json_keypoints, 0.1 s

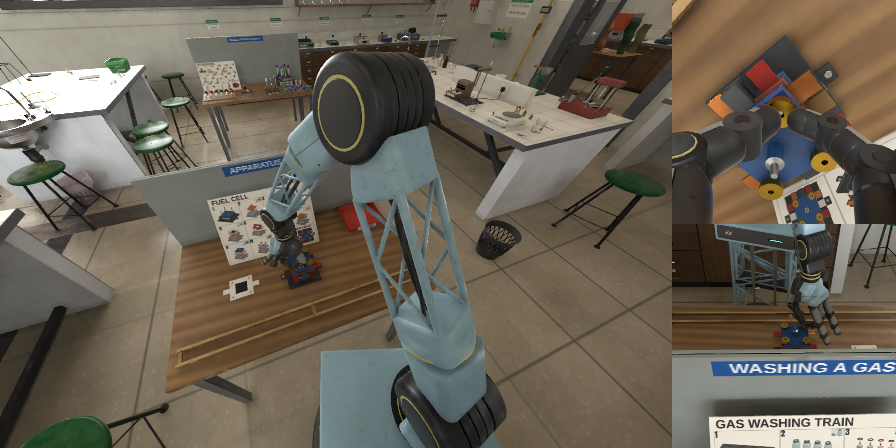R 511 357 899, 0 0 -100, 39 92 0, 4, tips 0 -14 172, 30 107 171, 0 13 175, -30 107 171. Camera 20 201 1644, 69 -2 -73, -3 -100 0
{"arm": {"points": [510.6, 356.3, 1018.6, 506.5, 345.7, 898.5, 515.7, 367.6, 898.6], "thumb": [0.0, -14.5, 172.2], "index": [30.3, 106.7, 171.1], "middle": [0.0, 12.6, 175.4], "ring": [-30.3, 106.7, 171.1]}}

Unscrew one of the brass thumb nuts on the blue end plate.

{"arm": {"points": [510.1, 354.3, 1013.4, 511.0, 344.9, 893.4, 509.9, 364.8, 893.4], "thumb": [0.0, -12.0, 172.2], "index": [30.3, 109.1, 169.5], "middle": [0.0, 3.3, 171.9], "ring": [-30.3, 109.1, 169.5]}}
